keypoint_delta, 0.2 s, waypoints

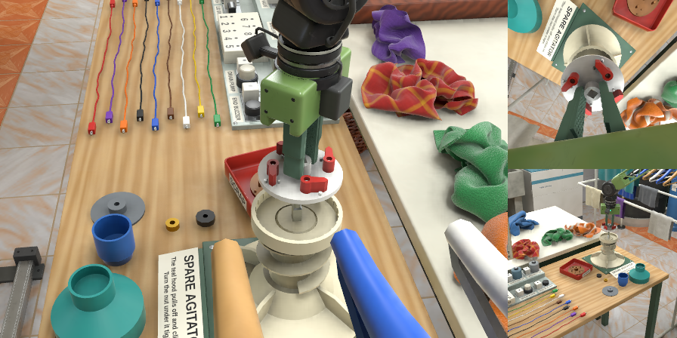R 58 424 517, 0 100 0, 54 0 84, 23. Camera 665, 1 64 77, 100 -1 0

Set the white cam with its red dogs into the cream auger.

R499521500503499503498500496
